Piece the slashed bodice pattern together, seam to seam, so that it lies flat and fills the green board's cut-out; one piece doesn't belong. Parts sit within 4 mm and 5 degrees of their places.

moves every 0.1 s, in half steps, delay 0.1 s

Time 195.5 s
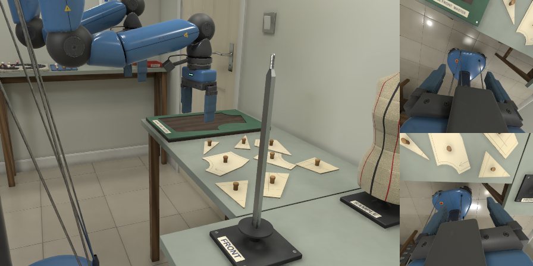C519 R499569481500600500560500420094e429520444 L445555542500600500560500420094e370519530

hold
R496498498
R489494494
R478490490
R466486484
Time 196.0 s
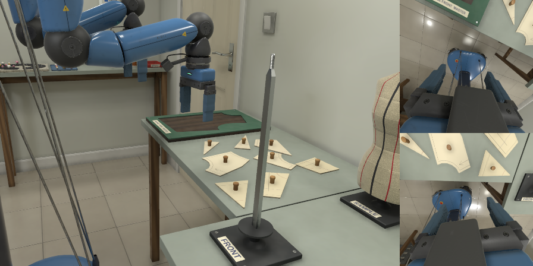C519 R497568480500600500560500420094e428520443 L445555542500600500560500420094e370519530

R452478476
R438472468
R429470464
R425468462
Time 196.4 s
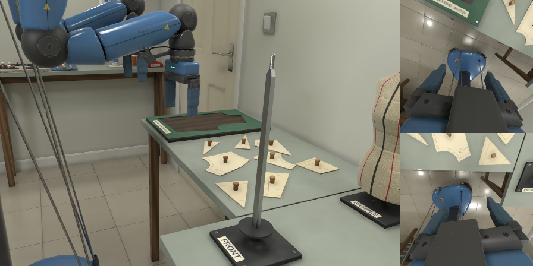C519 R486563475500600500560500420094e418519438 L445555542500600500560500420094e370519530

R429468464
R435472469
R446478473
R459482480
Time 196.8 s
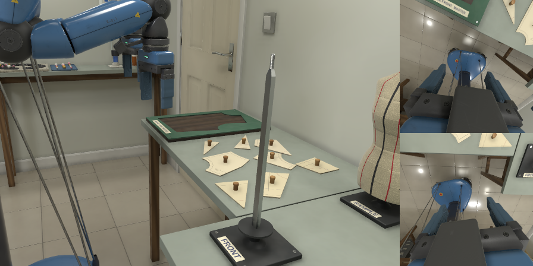C519 R471556467500600500560500420094e404516430 L445555542500600500560500420094e370519530

R471486486
R482492490
R491496495
R496498498
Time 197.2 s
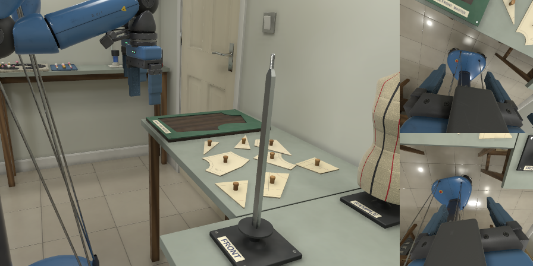C519 R465554464500600500560500420094e397514426 L445555542500600500560500420094e370519530

hold
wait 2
B501500497
B504498489
B508496478
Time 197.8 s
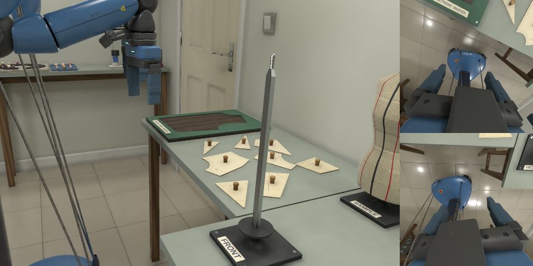C519 R465554464500600500560500420094e397514426 L445555542500600500560500420094e370519530

B512495467
B515494457
R504502500 B518492448
B521490441
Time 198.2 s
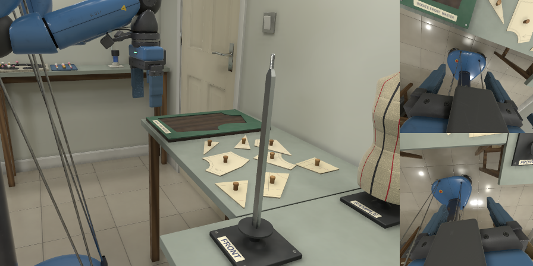C519 R468553456500600500552500415094e397514426 L456555536500600500552500415094e380519531

B523489434
B524488429
B525487425
B526487423
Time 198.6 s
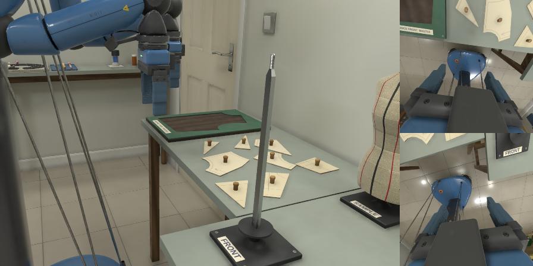C519 R474554441500600500534500406094e398514424 L478555521500600500534500406094e403519531

B526487423
B526487424
B525488426
B524489430
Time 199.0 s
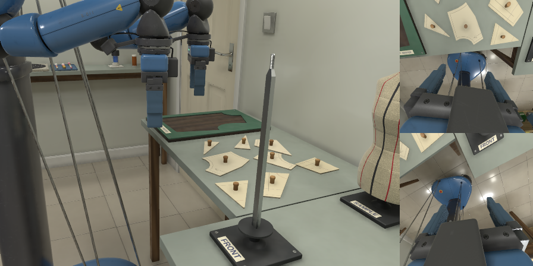C519 R477554420500600500511500401094e399514422 L500555498500600500511500401094e429519525

B522490436
B519491444
B517492452
B514494461
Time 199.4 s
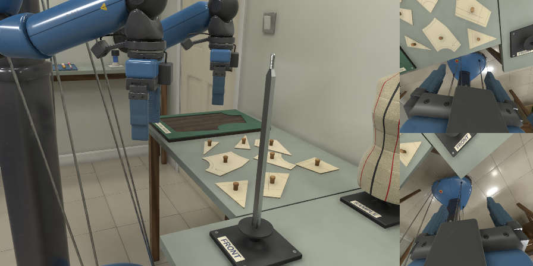C519 R475554403500600500491500400094e399514421 L513555474500600500491500400094e449519515

B510496470
B506497481
B503499492
hold
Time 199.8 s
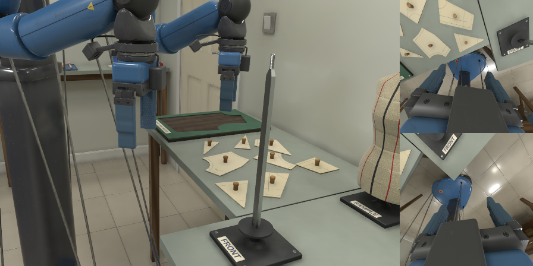C519 R473554395500600500481500402094e399514420 L518555462500600500482500402094e457519509

hold
hold
hold
hold
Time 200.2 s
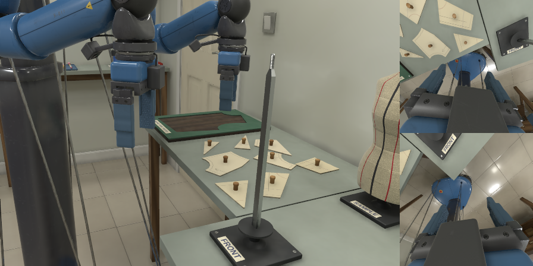C519 R473554395500600500481500402094e399514420 L518555462500600500481500402094e458519510

hold
R500504500 L500504500
R499514502e500516500 L499514502e500516500
R499526502e500530500 L499526502e500530500
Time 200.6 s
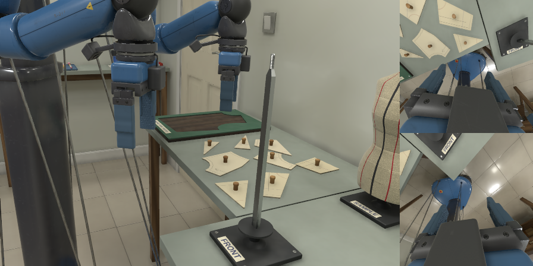C519 R473554395500600500481500402094e399514420 L518555462500600500481500402094e458519510

R500536500e500538500 L500536500e500538500
R501544498e499538502 L501544498e500540500
R500552500e497540501 L500552500e497542501
R500548500e497540501 L500548500e497542501
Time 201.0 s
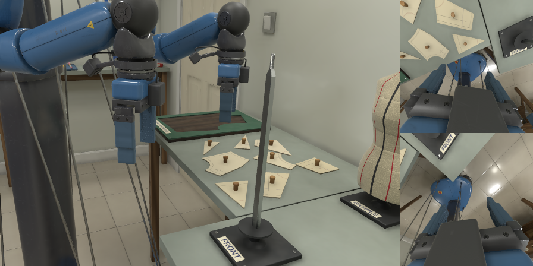C519 R473562395500600500481500402094e399521420 L518564462500600500481500402094e458527510

R500542500e500540500 L500542500e500540500
R500536500e500540500 L500536500e500540500
R499536502e500540500 L500536500e500540500
R500540500e500540500 L500538500e500540500
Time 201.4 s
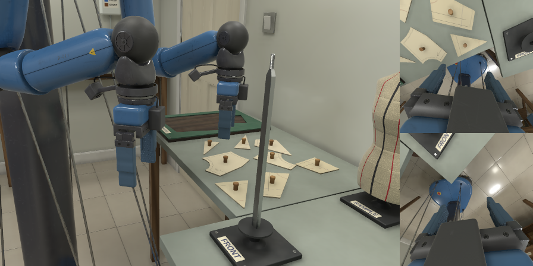C519 R473572395500600500481500402094e399530420 L518574462500600500481500402094e457536510

R500540500e500540500 L500538500e500540500
R500538500e500540500 L500538500e500540500
R500538500e500540500 L500540500e500540500
R498540499e500540500 L500540500e500540500
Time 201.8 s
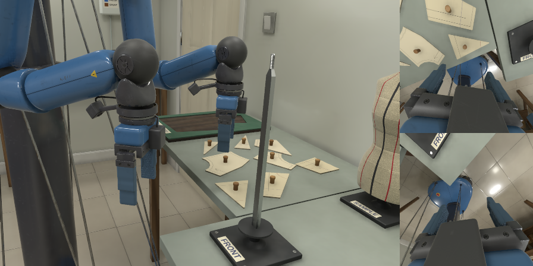C519 R473581395500600500481500402094e399539420 L518582462500600500481500402094e457545510

R500538500e500540500 L500538500e500540500
R500538500e500540500 L500538500e500540500
R500538500e500540500 L500538500e500540500
R500538500e500540500 L500538500e500540500
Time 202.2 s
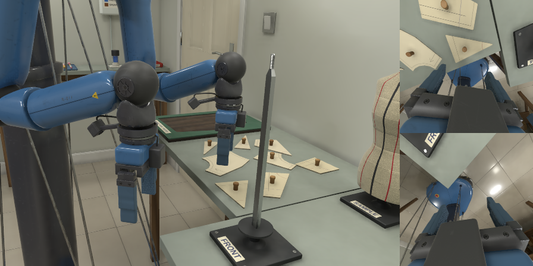C519 R473590395500600500481500402094e399548420 L518591462500600500481500402094e457554510

R500538500e500540500 L500538500e500540500
R500536500e500540500 L500536500e500540500
R500528500e503540499 L500528500e503540499
R500516500e503530499 L500516500e503528499
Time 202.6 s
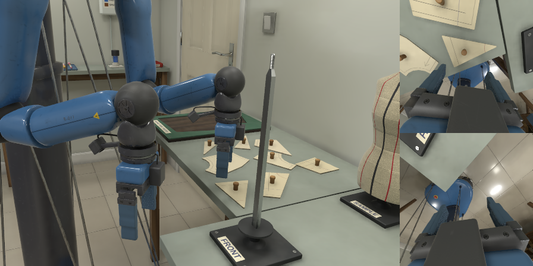C519 R473598395500600500481500402094e399557420 L518600462500600500481500402094e457562510

R500506500
L500502500
hold
hold
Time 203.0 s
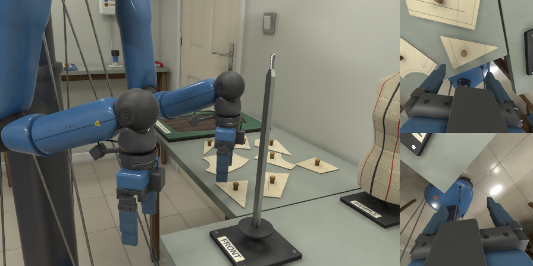C519 R473600395500600500481500402094e400561420 L518602462500600500481500402094e458566509

L500502500500500500460
L507502504500500500460
L519504508500500500460
L538506514
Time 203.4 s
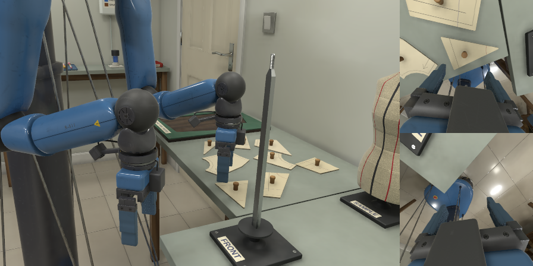C519 R473600395500600500481500402094e400561420 L519602463500600500481500402094e458566509

L557506520
L577508526500500500460
L590510531500500500470
L591510534
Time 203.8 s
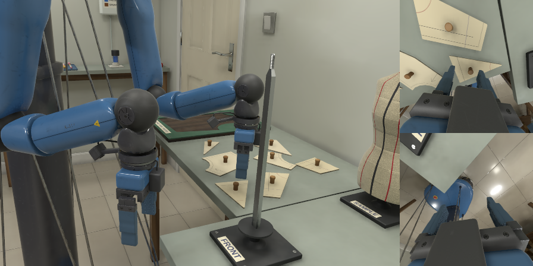C519 R473600395500600500481500402094e400561420 L533604468500600500481500402047e465565507

L586510531
L571510525
L553508520
L536506513
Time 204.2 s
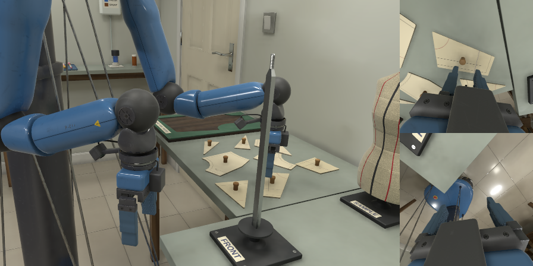C519 R473600395500600500481500402094e399561420 L550606474499600500481499402038e477562504

L521504507
L508502502
hold
hold
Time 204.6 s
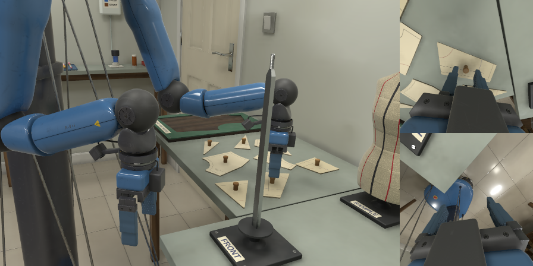C519 R473600395500600500481500402094e400561420 L555607475500600500481500402038e481560504

hold
L500500500
L500504500
L500510500
L499516502
L499522502
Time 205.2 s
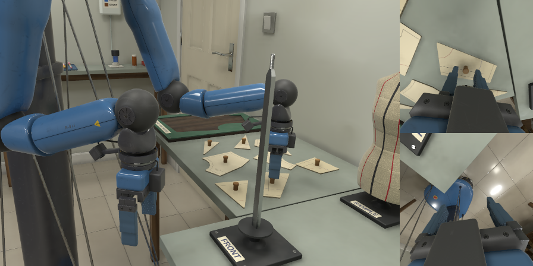C519 R473600395500600500481500402094e400561420 L555608475500600500481500402038e481560504

L500522500
L500518500
L500510500
L500504500
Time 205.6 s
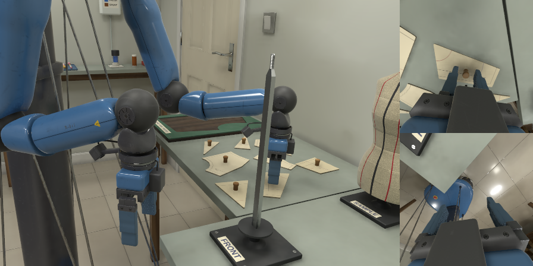C519 R473600395500600500481500402094e400561420 L555613475500600500481500402038e480561504

hold
hold
L500498500501500498462
hold
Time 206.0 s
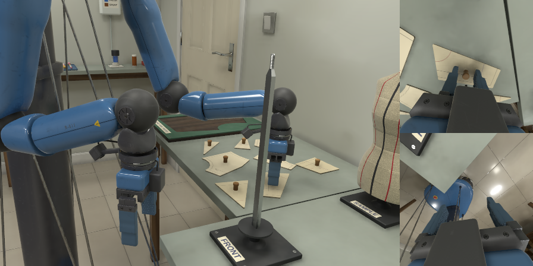C519 R473600395500600500481500402094e400561420 L555613475500600500481500402038e480561504

hold
hold
hold
hold
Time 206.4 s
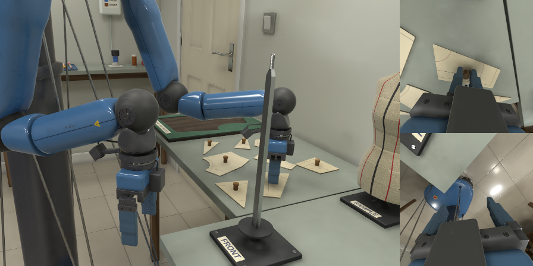C519 R473600395500600500481500402094e400561420 L555613475501600500481500402015e480561504

hold
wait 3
L499492502
L497482505500502500500
L490468518500504500500
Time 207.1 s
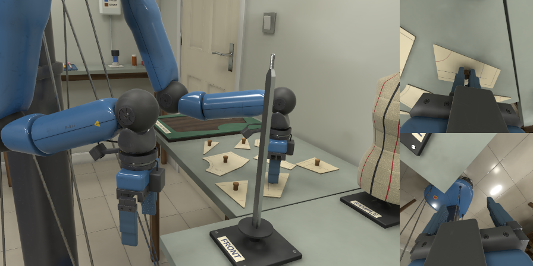C519 R473600395500600500481500402094e400561420 L555613476501600500481500402014e480561504

L482462533499506502500
L470466559501510503500
L460474578502514501500
L454484589500516500500
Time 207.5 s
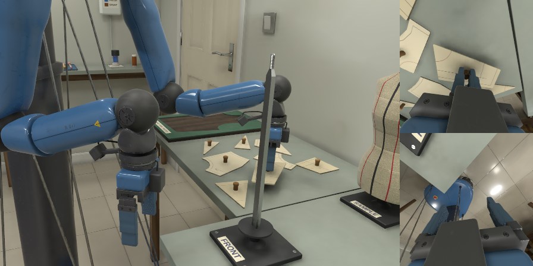C519 R473601395500600500481500402094e400561420 L551605483500600500476500403014e476562507

L452494592500518500500
L449500593502518501500
L448500595502518501500
L451500594502518501500
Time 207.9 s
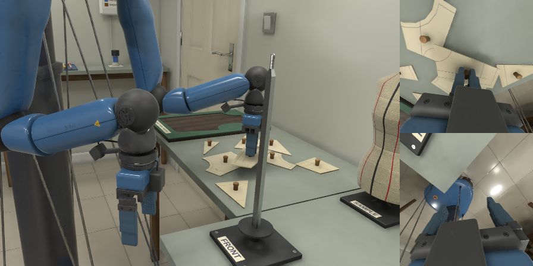C519 R473600395500600500481500402094e400561420 L540603503500600500464500407014e463565514

L453500595502518501500
L450500596502518501500
L450500596500518500500
L450502596500518500500
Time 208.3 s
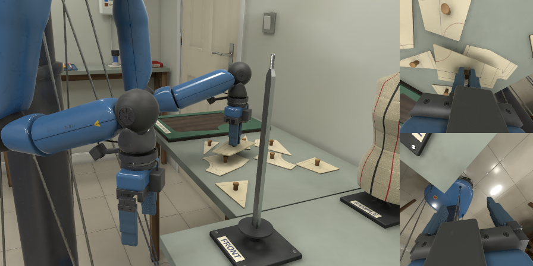C519 R473600395500600500481500402094e400561420 L529603524500600500451500413014e453566516

L450502596502518501500
L453500595503518499500
L452500597502518501500
L450500596502518501500
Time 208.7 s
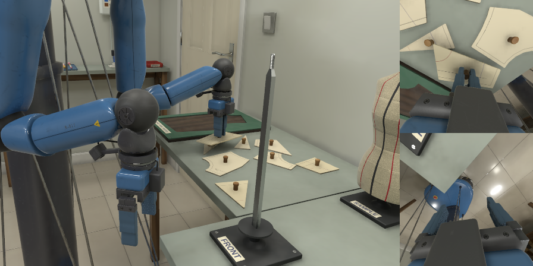C519 R473600395500600500481500402094e399561420 L518603545501600499439500420014e448566514

L450500596502518501500
L452500597502518501500
L452500597502518501500
L452500597502518501500
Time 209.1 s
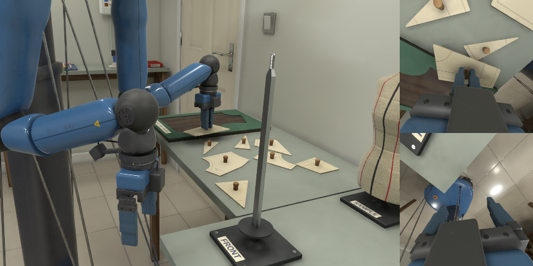C519 R473600395500600500481500402094e399561420 L507603566500600499429500429014e450566515

L451500599502516501500
L451500599502516501500
L452500597502518501500
L452498597502518501500
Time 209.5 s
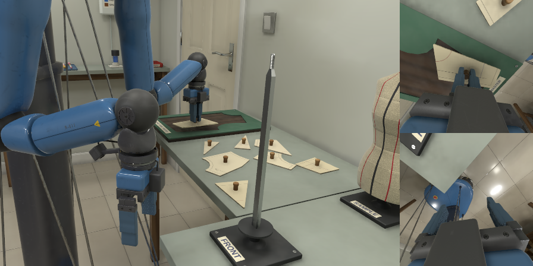C519 R473600395500600500481500402094e400561420 L496603587500600499421500439014e455566522

L452498597502518501500
L454502589502516501500
L459506580502514501500
L469508565502512501500
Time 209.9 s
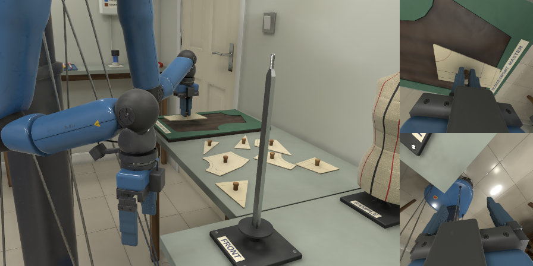C519 R473600395500600500481500402094e400561420 L485604607500600500413500450014e458564534

L478510549502510501500
L485512531
L492512514500502500500
L497506505
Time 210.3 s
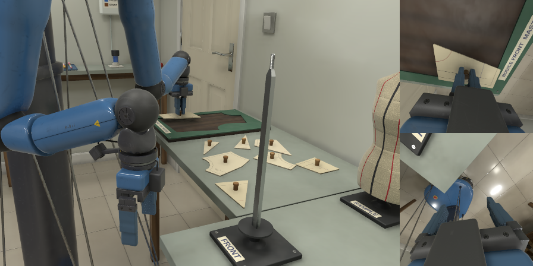C519 R473600395500600500481500402094e399561420 L480606618500600500410500457014e458562542

hold
hold
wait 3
L500504500
L500508500
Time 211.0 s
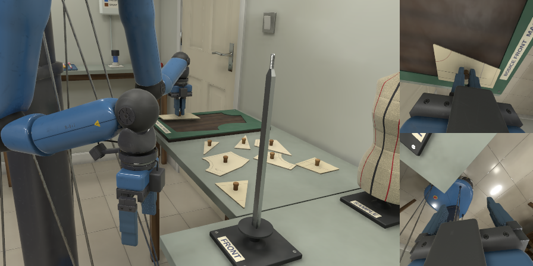C519 R473600395500600500481500402094e400561420 L479607618500600500410500457014e458562543

L500510500
L500510500
L498510499
L498506499
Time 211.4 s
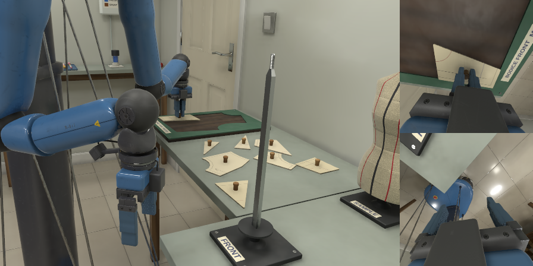C519 R473600395500600500481500402094e400561420 L479609618500600500410500457014e458562542

L500502500
hold
hold
L500500500500500500524
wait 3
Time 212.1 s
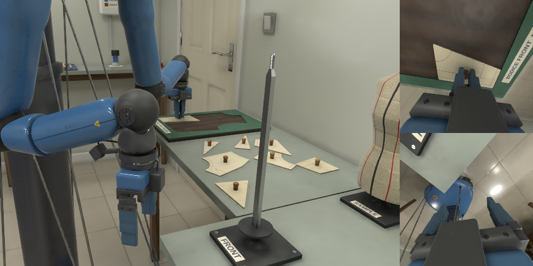C519 R473600395500600500481500402094e400561420 L479610618500600500410500457014e458562542

hold
hold
hold
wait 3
L500490500
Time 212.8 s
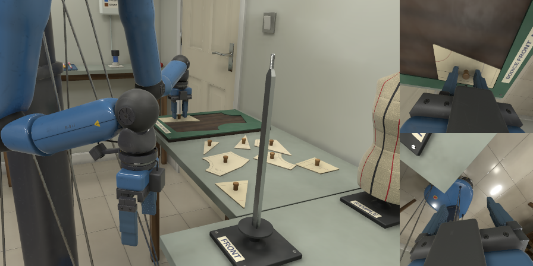C519 R473600395500600500481500402094e400561420 L479610618500600500410500457038e458562542

L504480497500498500500
L514468487500492500500
L525462475500482500500
L543470455500468500500
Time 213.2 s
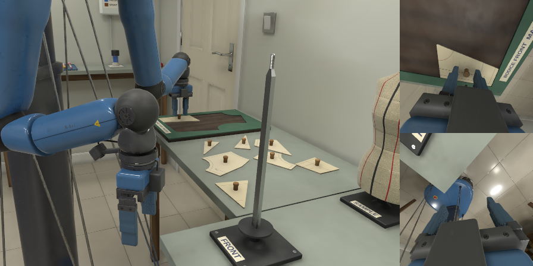C519 R473600395500600500481500402094e400561420 L480606617500600500411500455038e458562542

L561484438500458500500
L571496427500452500500
R500500500 L575500425500448500500
L575500425498448499500
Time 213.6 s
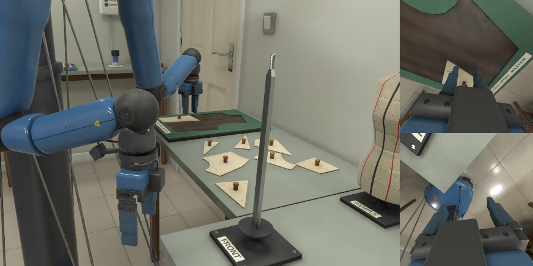C519 R473600395500600500481500402094e399561420 L493602605500600501428500431038e460564535

L575500425498448499500
L575500425498446499500
L575500425501446498500
L577500426501448498500
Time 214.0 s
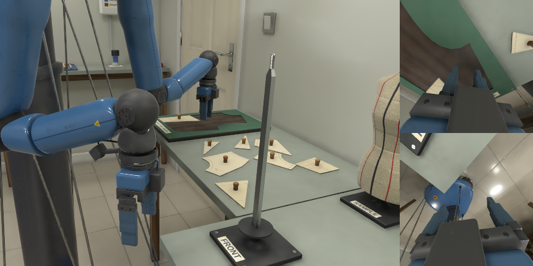C519 R473600395500600500481500402094e399561420 L509602588500600500461500408038e461565528

L577500426498448499500
L577502426498446499500
L574504427498448499500
L569506433498452499500
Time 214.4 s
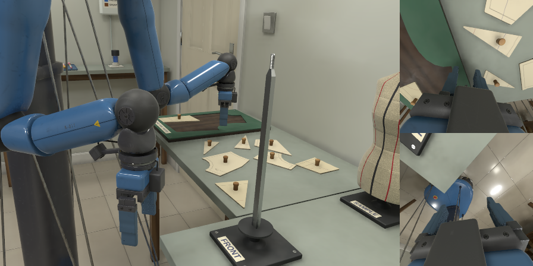C519 R473601395500600500481500402094e399560420 L526602571500600501500501400038e465565526

L562510440499458497500
L551514453499466497500
L535516465498474499500
L523514478500484500500
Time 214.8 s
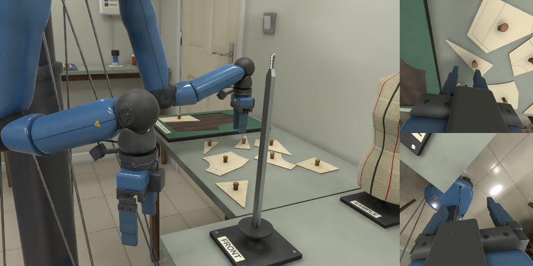C519 R473601395500600500481500402094e399561420 L540604558500600501532501405038e470564524

L512512491500492500500
L504508497
L500502500
hold
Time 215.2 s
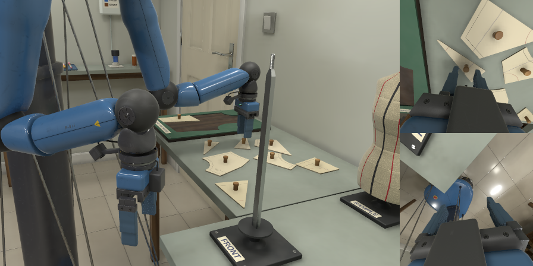C519 R473601395500600500481500402094e399561420 L543607555500600500539501408038e471564524

hold
hold
L500506500
L499514502
L499522502
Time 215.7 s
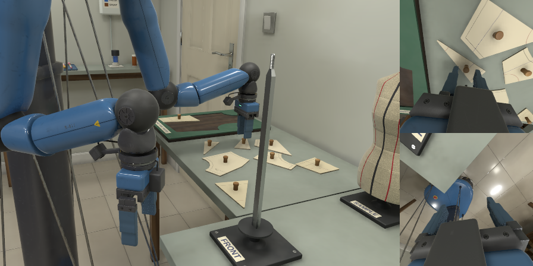C519 R473601395500600500481500402094e399561420 L543608555500600500539500408038e471564524

L500524500
L500520500
L500514500
hold
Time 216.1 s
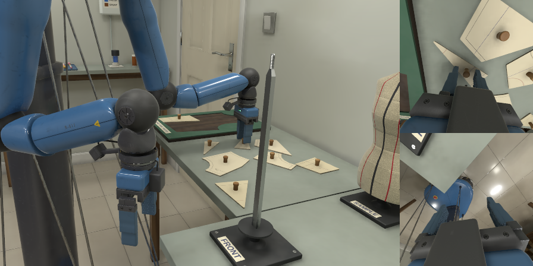C519 R473601395500600500481500402094e399561420 L543613555500600500539500408038e470564524

hold
L500500500500500500462
hold
hold
L500498500
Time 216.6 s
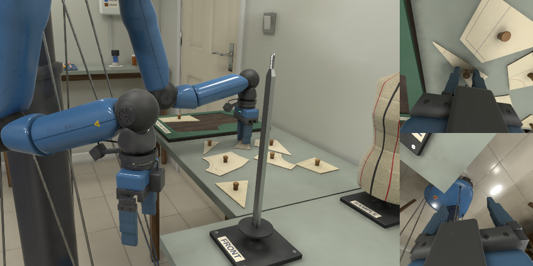C519 R473601395500600500481500402094e399561420 L543613555500600500539500408025e470564524

hold
hold
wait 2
L500492500
L497482501
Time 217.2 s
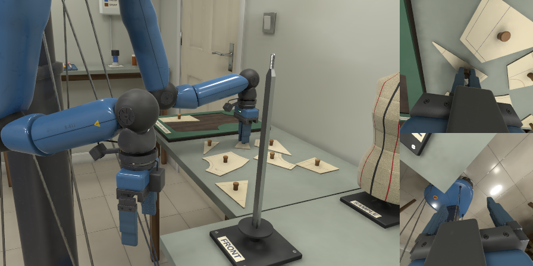C519 R473601395500600500481500402094e399561420 L543613555500600500539500408014e470564524

L490468506500504500500
L481456515500508500500
L460454531500516500500
L441462545500524500500
